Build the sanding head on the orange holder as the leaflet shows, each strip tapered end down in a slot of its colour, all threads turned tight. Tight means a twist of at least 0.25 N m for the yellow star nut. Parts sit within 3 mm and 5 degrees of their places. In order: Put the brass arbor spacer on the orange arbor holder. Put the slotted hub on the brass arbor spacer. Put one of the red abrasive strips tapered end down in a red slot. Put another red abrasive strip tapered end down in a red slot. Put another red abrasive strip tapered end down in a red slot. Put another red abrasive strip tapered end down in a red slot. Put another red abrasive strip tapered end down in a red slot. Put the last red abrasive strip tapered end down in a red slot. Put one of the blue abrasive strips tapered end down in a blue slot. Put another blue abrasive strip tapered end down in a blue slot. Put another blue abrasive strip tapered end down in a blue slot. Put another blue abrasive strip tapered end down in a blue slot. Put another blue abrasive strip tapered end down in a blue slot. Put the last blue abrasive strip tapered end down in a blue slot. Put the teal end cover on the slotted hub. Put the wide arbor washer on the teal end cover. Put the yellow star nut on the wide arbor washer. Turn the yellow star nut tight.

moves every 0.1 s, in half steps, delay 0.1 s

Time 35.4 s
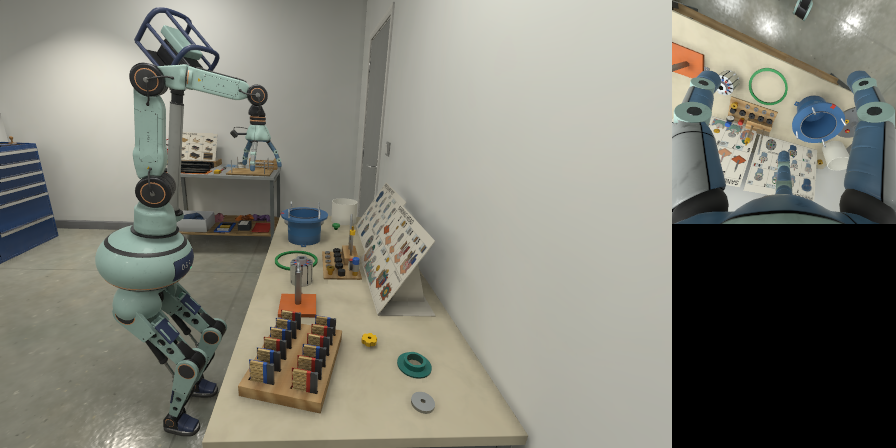C519 R427555567500600499506501600142t500418647i571541647m429541647e344484544

hold
B500501500
B502504501
B504507501
B505511501
B506515502
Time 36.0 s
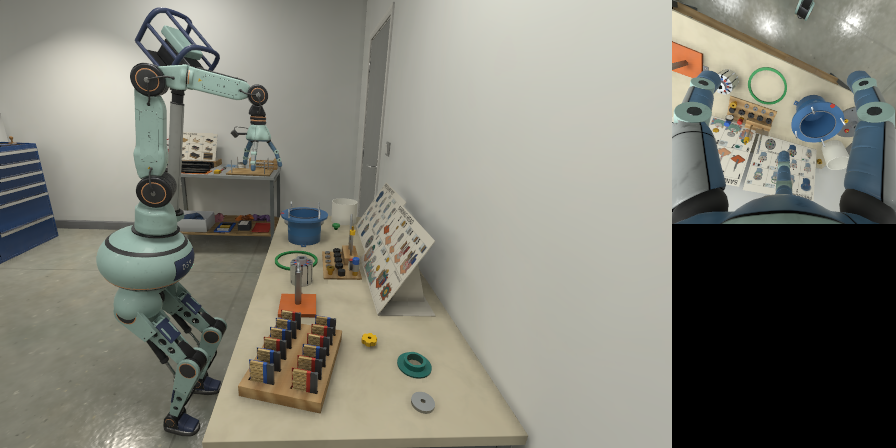C519 R428555569500600499506501600142t500418647i571541647m429541647e345484547

B508518503
B510521503
B511524503
B512526504
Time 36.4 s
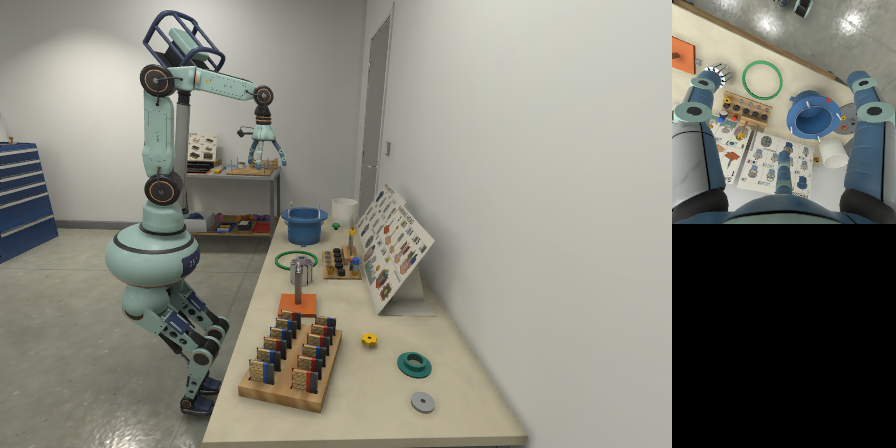C519 R432555577500600499505501600142t500418647i571541647m429541647e348484553

B513529504
B514532504
B515534505
B516535505
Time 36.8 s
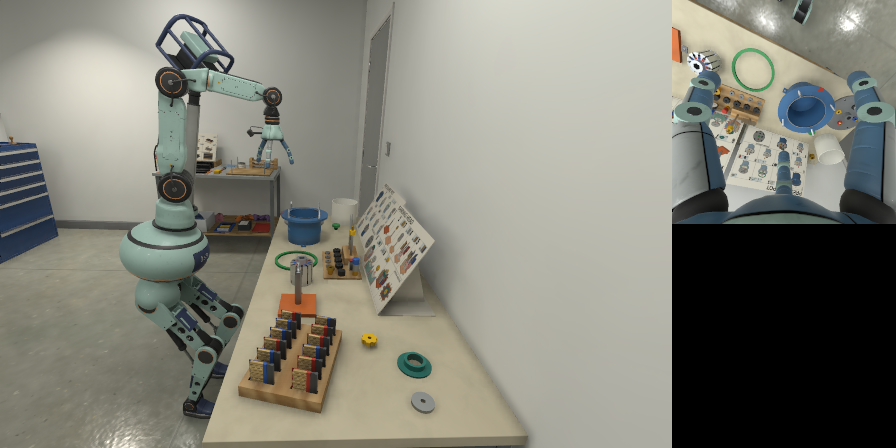C519 R438555590500600499504501600142t500418647i571541647m429541647e355484565

B516536505
B517537505
B518538506
B518538506
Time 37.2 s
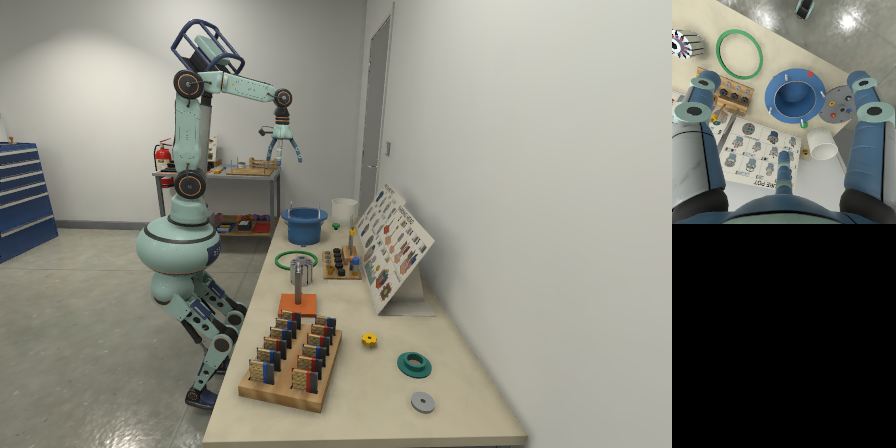C519 R446555609500600499502501600142t500418647i571541647m429541647e365484585

B517539506
B517538505
B517537505
B516536505
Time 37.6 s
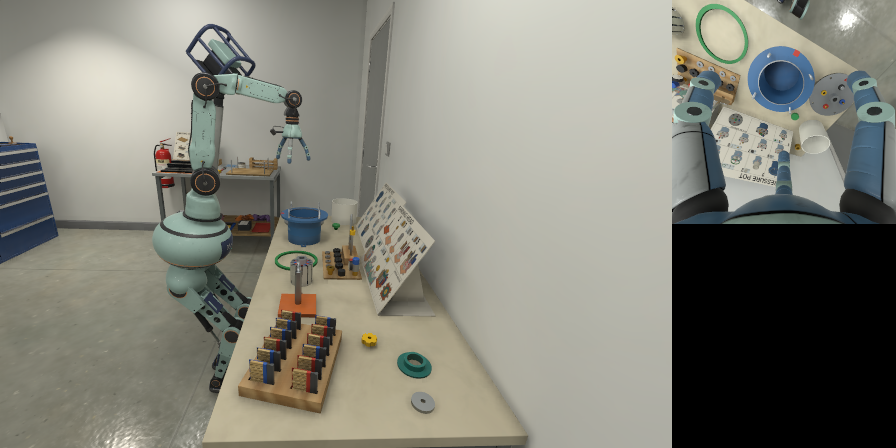C519 R453555626500600499501501600142t500418647i571541647m429541647e371484598

B515534505
B515533505
B514531504
B513528504
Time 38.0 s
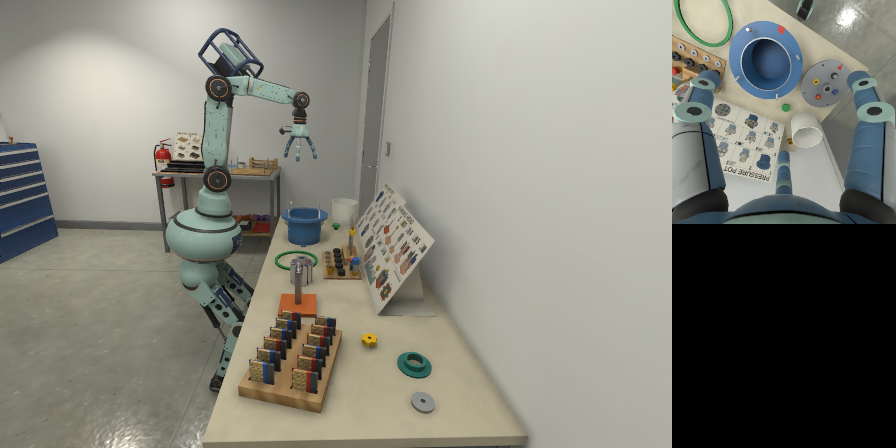C519 R460555642500600499499501600142t500418647i571541647m429541647e378484613

B511525504
B510523504
B509520503
B508517502
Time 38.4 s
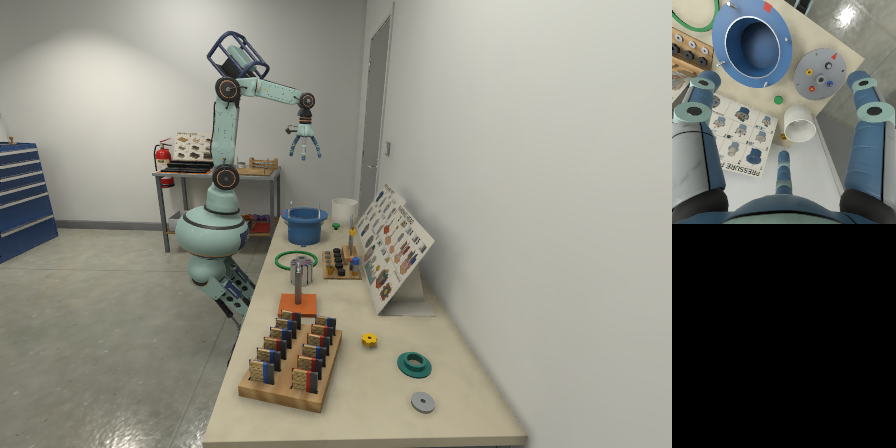C519 R465555656500600499498501600142t500418647i571541647m429541647e384484627

B506513501
B505510501
B503506501
hold
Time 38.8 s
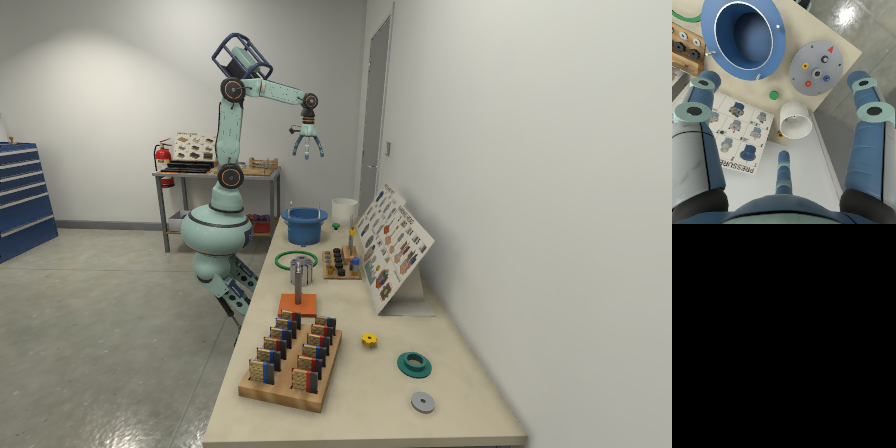C519 R468555662500600499498501600142t500418647i571541647m429541647e386484631

B500501500
hold
B501502501
B502503501
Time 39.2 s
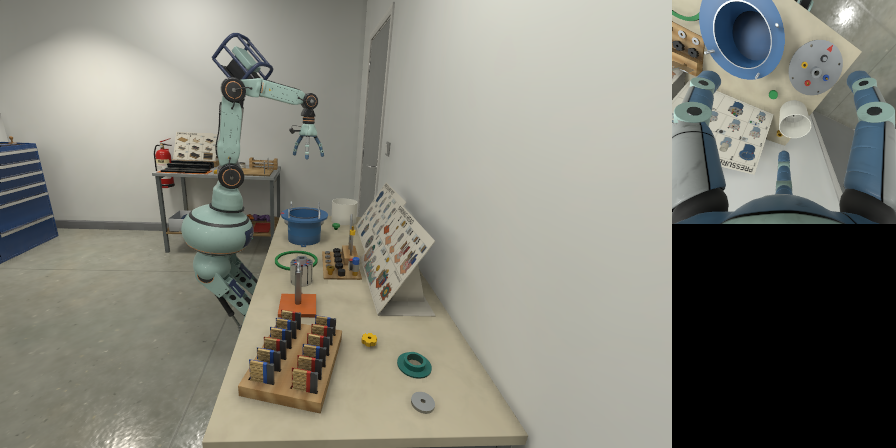C519 R468555662500600499497501600142t500418647i571541647m429541647e386484632

B502504500
B502505500
B502505501
B503506501
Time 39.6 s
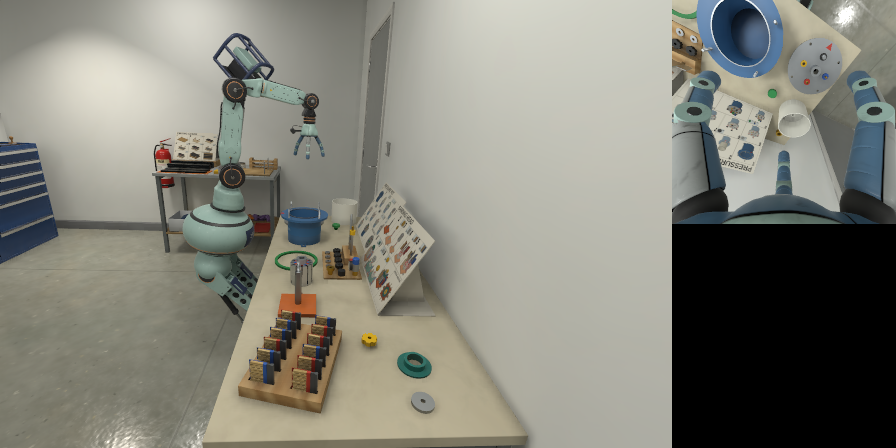C519 R469555664500600499497501600142t500418647i571541647m429541647e387484633

B503507501
B503507501
B503507501
B504508501
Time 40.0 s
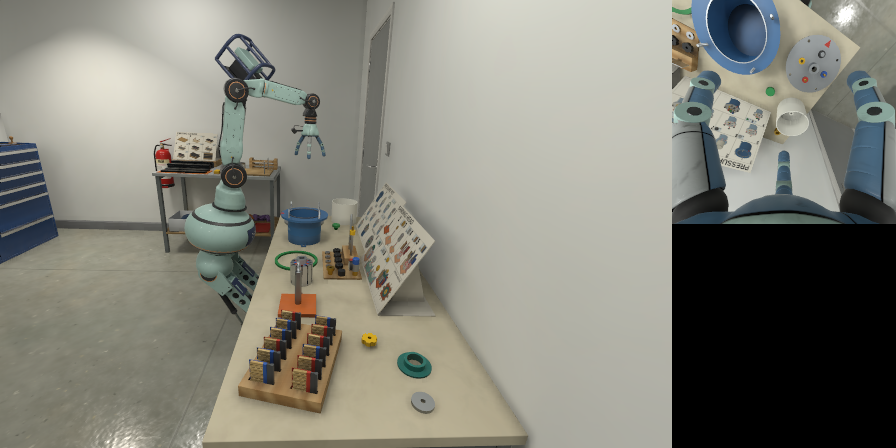C519 R470555668500600499497501600142t500418647i571541647m429541647e389484637

B504509501
B504509501
B504509502
B504509502
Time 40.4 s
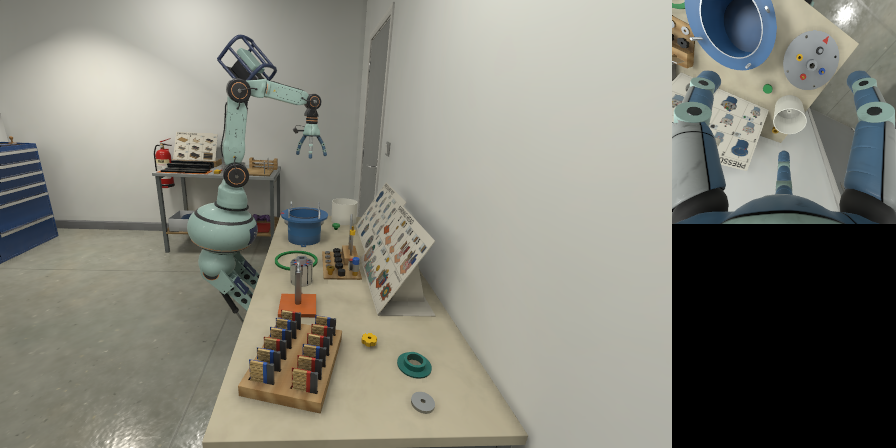C519 R471555671500600499497501600142t500418647i571541647m429541647e390484640

B504509501
B505510501
B505510501
B504510502
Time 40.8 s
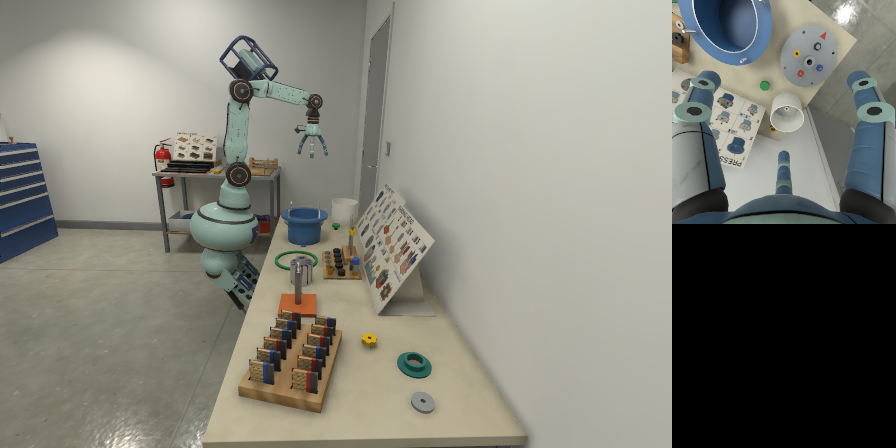C519 R473555676500600499496501600142t500418647i571541647m429541647e392484644

B504509502
B504509501
B504509501
B504508501
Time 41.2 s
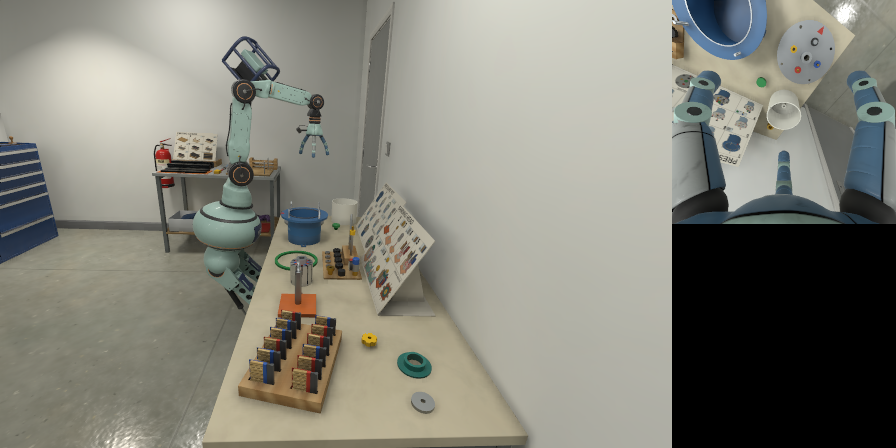C519 R475555681500600499496501600142t500418647i571541647m429541647e394484650

B504508501
B504508501
B503507501
B503506501
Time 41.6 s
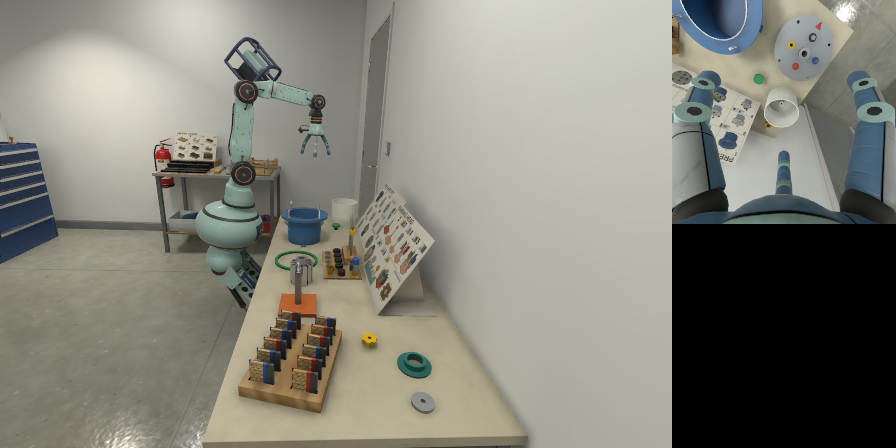C519 R476555684500600499495501600142t500418647i571541647m429541647e395484652

B502506501
B502505501
B502504501
B502504500
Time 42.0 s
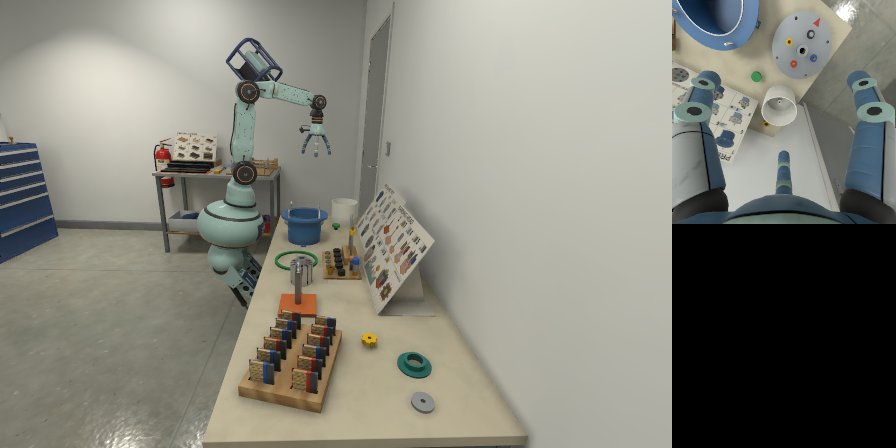C519 R477555687500600499495501600142t500418647i571541647m429541647e396484655

hold
B501502500
hold
hold
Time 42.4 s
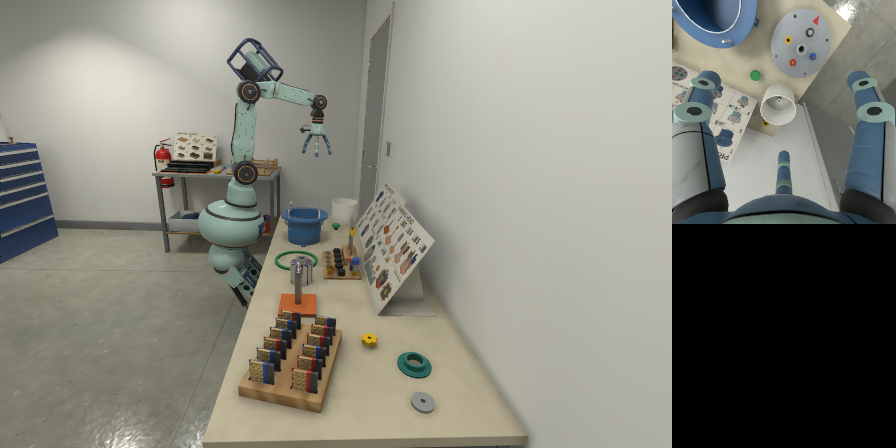C519 R477555689500600499495501600142t500418647i571541647m429541647e397484656

hold
hold
hold
hold
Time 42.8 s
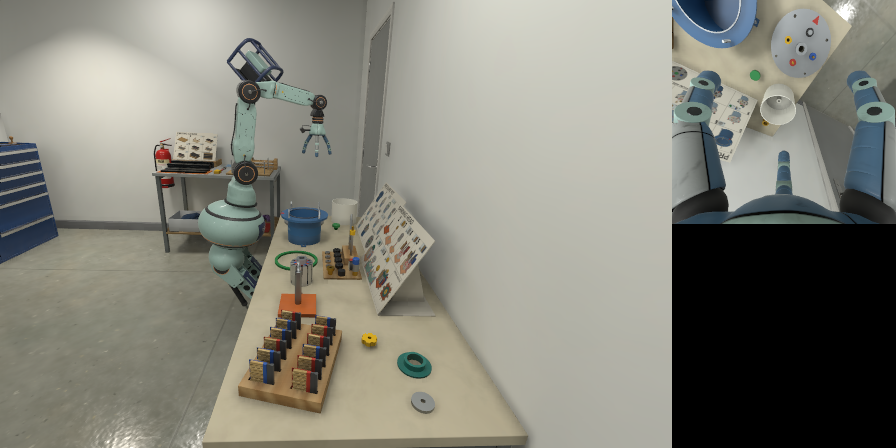C519 R477555689500600499495501600142t500418647i571541647m429541647e397484656

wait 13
R511502509500510500500t500509500i492495500m508495500
R521506521502522499500t500512500i490494500m510494500
R533516532500532497500t500511500i490495500m510495500
R543528537500542497500t500508499i491495499m509495499
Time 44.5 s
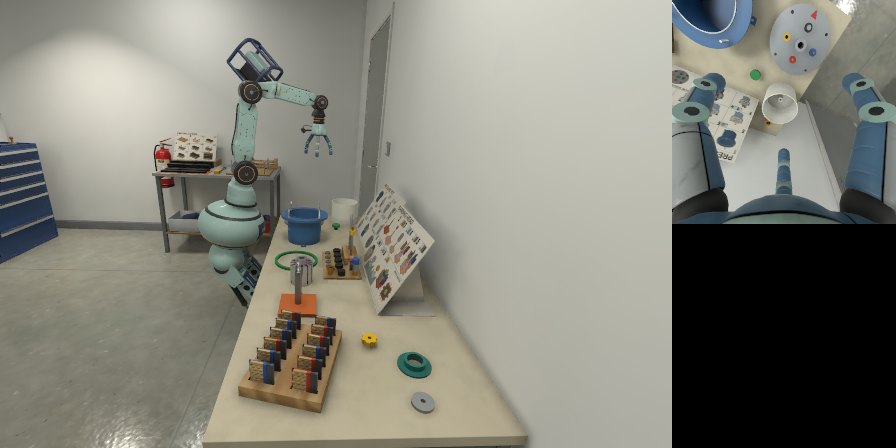C519 R480555691500600500503500600132t500426647i564537647m436537647e399484657

R552536545503550497500t500506500i491495500m509495500
R557542546503554497500t500505500i491494500m509494500
R561548545502558496500t500506500i490494500m510494500
R565550544503560495500t500507500i490494500m510494500
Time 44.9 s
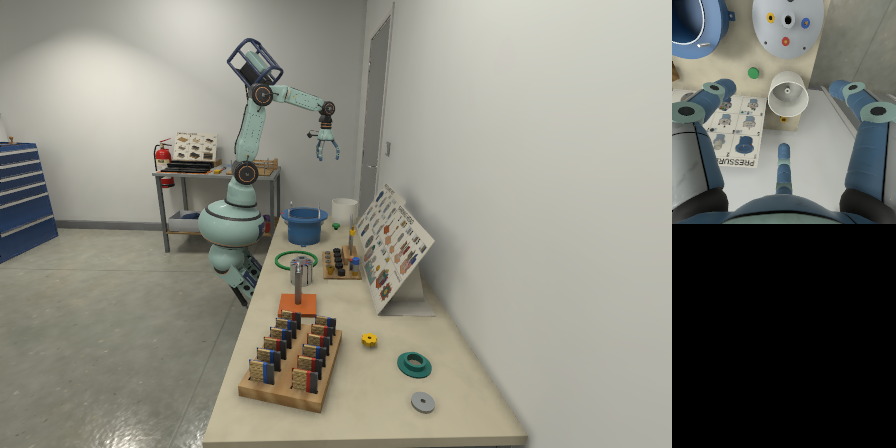C519 R490563700502600500539500592110t500435647i554531647m446531647e411487663

R570550540505562496500t500508500i490495500m510495500
R570552534505562496500t500508500i490494500m510494500
R573552529505562496500t500508500i490494500m510494500
R572550525506562495500t500508500i490494500m510494500
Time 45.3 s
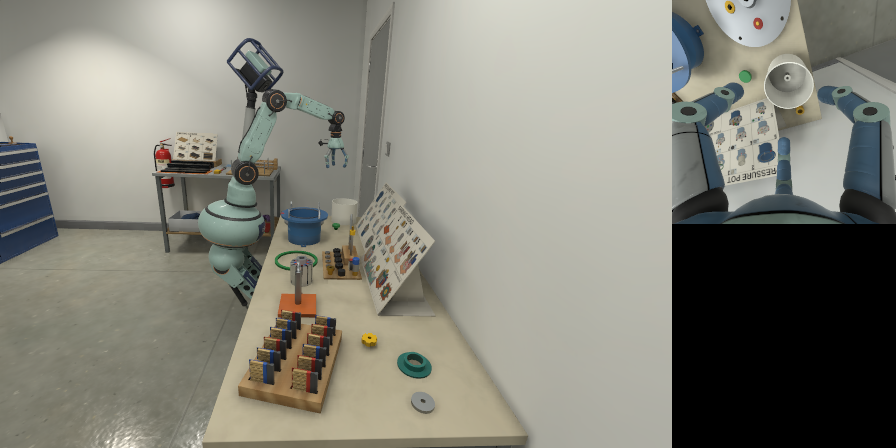C519 R505574709504600500576497565087t500443647i542524647m458524647e426493671

R575552522506564495500t500509500i491495500m509495500
R577552518506564495500t500511500i495497500m505497500
R578552514506562495500t500512500i496498500m504498500
R579552508507562496500t500508500i499499500m501499500
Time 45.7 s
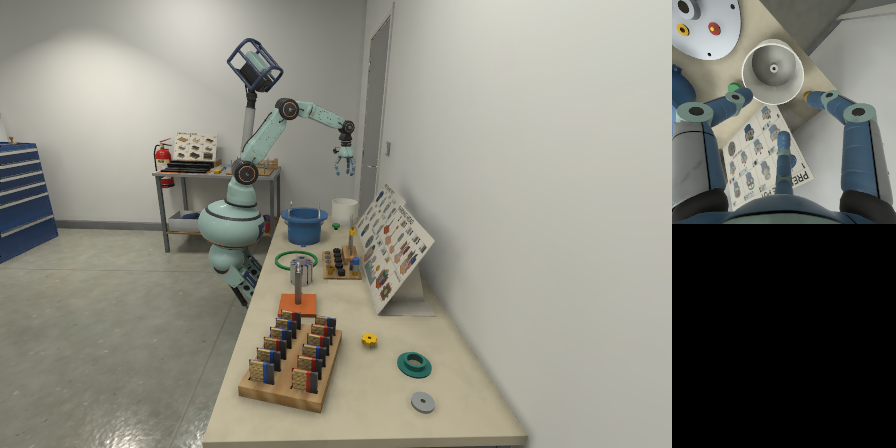C519 R522585714507600501597493522064t500454647i532518647m468518647e440502678

R579550502507562496500t500506499i489494497m511494497
R578550498507562496500t500504500i499500500m501500500
R577552494507560496500t500508498i491495497m509495497
R577554491507558496500t500502500i504502501m496502501
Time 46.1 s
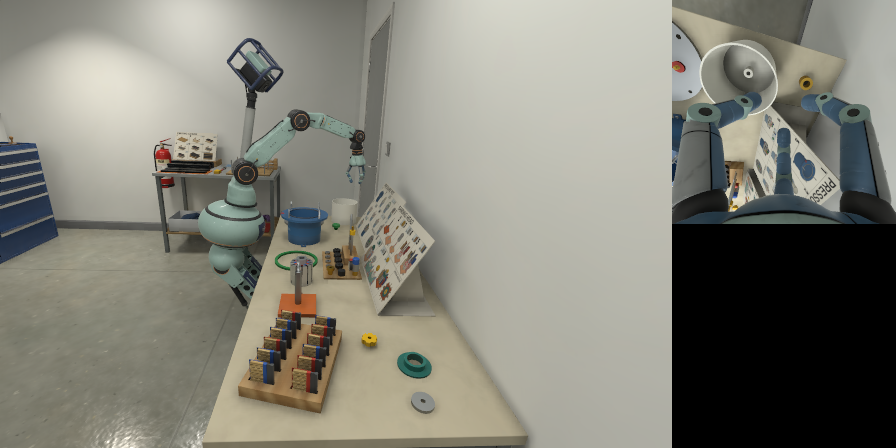C519 R539597716509600502596491474048t500463646i526515646m474515646e454515682

R573554489507554496500
R568560486507548496500t500498501
R553572488505538496500
R536580492503524497500i501501500m499501500
